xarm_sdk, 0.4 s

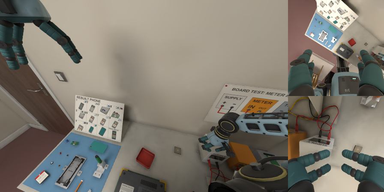R 243 -457 991, -3 -1 -100, 35 94 -2, 23, tips 19 -19 109, 19 20 109, -19 20 109, -19 -19 109. L 472 121 1464, 0 0 -100, 0 -100 0, 112, tips 19 66 131, 19 -66 131, -19 -66 131, -19 66 131. Base. Camera 134 -31 1542, 75 -27 -61, -34 -94 0
right.set_servo_cartesian([243.0, -456.8, 991.3, -179.0, -1.4, 159.7])
right.set_gripper_position(172)
right.move_thumb(18.6, -19.2, 109.3)
right.move_index(18.6, 19.6, 108.9)
right.move_middle(-18.6, 19.5, 108.9)
right.move_ring(-18.6, -19.4, 109.0)
left.set_servo_cartesian([472.0, 120.6, 1463.8, -179.9, 0.0, 0.0])
left.set_gripper_position(850)
left.move_thumb(18.6, 66.1, 131.0)
left.move_index(18.6, -66.1, 131.0)
left.move_middle(-18.6, -66.1, 131.0)
left.move_ring(-18.6, 66.1, 131.0)
base.move(0.0, 0.0, 0.0)

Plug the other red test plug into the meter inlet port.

right.set_servo_cartesian([278.2, -375.6, 990.0, -179.9, -0.5, 165.0])
right.set_gripper_position(174)
right.move_index(18.6, 19.5, 108.8)
right.move_middle(-18.6, 19.6, 108.9)
right.move_ring(-18.6, -19.1, 108.8)
left.set_servo_cartesian([471.9, 120.8, 1463.8, -180.0, 0.1, 0.0])
base.move(0.0, -0.1, 0.0)
